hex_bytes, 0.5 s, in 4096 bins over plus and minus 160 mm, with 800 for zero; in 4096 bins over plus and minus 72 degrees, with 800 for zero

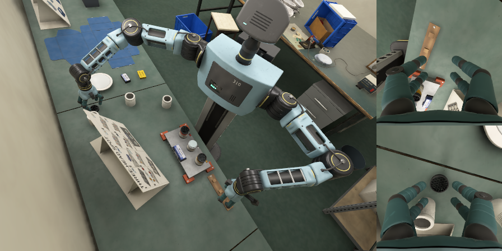R -360 888 625, 1 100 -1, 69 0 72, 47, tips 19 -32 132, 19 32 131, -19 32 131, -19 -31 131. L 327 791 157, 0 100 0, -60 0 -80, 46, tips 19 31 131, 19 -31 131, -19 -32 131, -19 31 131. Base. Camera 944, 17 84 52, 98 -19 0

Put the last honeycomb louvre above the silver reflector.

7FE8028487FF806803938800800800800800800800800800800800800800800800800800800966800800800800800800800800800800800800800800800
